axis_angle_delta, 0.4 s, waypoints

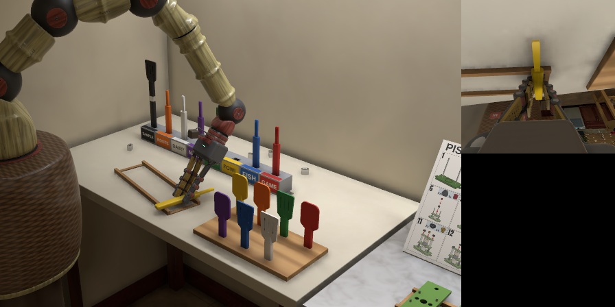R 415 -271 33, -59 12 -80, -20 -98 1, 21. Base. Camera -670 -1440 889, 67 61 -42, 67 -74 0

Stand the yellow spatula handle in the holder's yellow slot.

position: 0.7 0.2 3.6; rotation: -0.05 -0.77 -0.63 3.9; gripper: 0.0
